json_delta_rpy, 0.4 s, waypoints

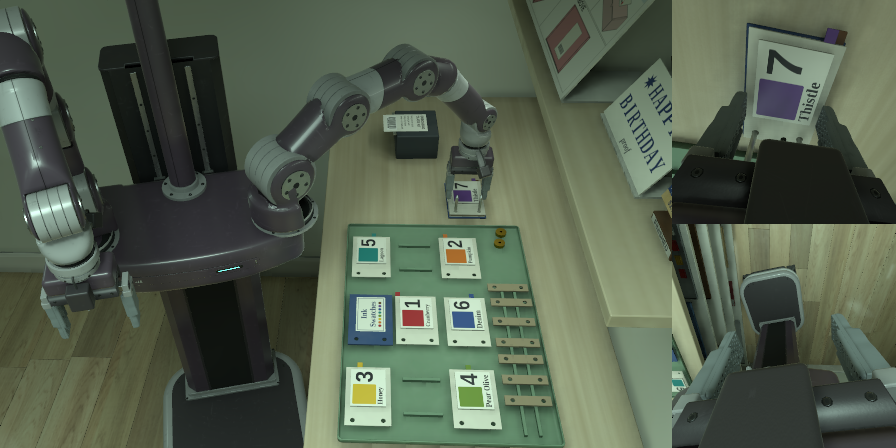R 326 -122 309, 0 0 -100, 0 -100 0, 94. L -143 646 34, 0 -1 -100, 23 97 -2, 74. Base. Camera 1040 132 1122, -72 12 -69, 18 98 -3

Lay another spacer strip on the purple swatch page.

{"right": {"position": {"x": 0.0, "y": -0.9, "z": 0.0}, "rotation": {"roll": 0.0, "pitch": 0.1, "yaw": 0.0}}, "left": {"position": {"x": 22.3, "y": -2.9, "z": 54.7}, "rotation": {"roll": 0.1, "pitch": 0.0, "yaw": -3.3}}, "base": {"forward": -0.3, "left": 0.0, "turn_left": 0.0}}
